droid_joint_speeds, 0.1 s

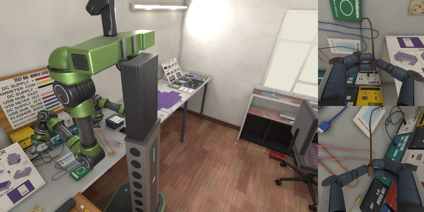R joints -7 -16 122 6 -112 -24, 403 -123 929, 45 41 -79, 72 36 60, 6, tips 0 -13 127, 12 10 129, -12 10 130. L joints -11 -6 125 -41 -106 -113, 422 227 990, 3 -1 -100, 31 95 0, 6, tips 0 18 127, 12 -5 129, -12 -5 130. Torso joints 717. Base. Camera -447 707 1757, 28 -82 -50, -94 -33 2

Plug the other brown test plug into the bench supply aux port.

[-0.02, 0.29, -0.36, -0.93, 0.10, -1.22, 1.00, 0.000, 0.000, 0.000, 0.000, 0.000, 0.000, 0.000, 0.000, 0.000, -0.05, 0.08, -0.09, -0.08, -0.08, -0.05, 1.00, 0.000, 0.000, 0.000, 0.000, 0.000, 0.000, 0.000, 0.000, 0.000, 0.000, 0.000, 0.000, 0.00]
